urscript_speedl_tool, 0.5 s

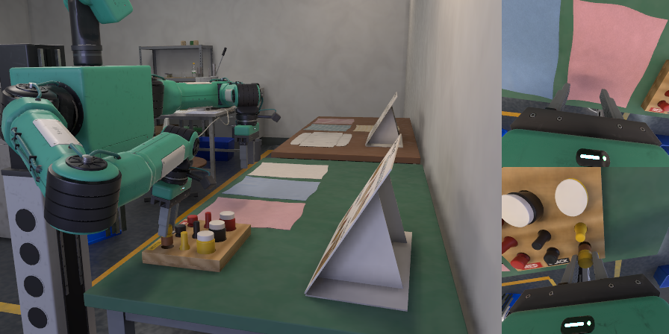R -202 377 1038, -19 98 6, -29 0 -96, 26. L -15 309 1445, 0 100 -1, -30 -1 -96, 59. Base. Camera 1250, 0 22 98, 100 2 0

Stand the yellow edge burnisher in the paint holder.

speedl(in_tool([0.002, 0.001, 0.007, 0.00, 0.00, 0.00]), a=5) # right
rq_move(205) # right
speedl(in_tool([0.000, 0.000, 0.000, 0.00, 0.00, 0.00]), a=5) # left
rq_move(117) # left
set_base([0.000, 0.000, 0.000])
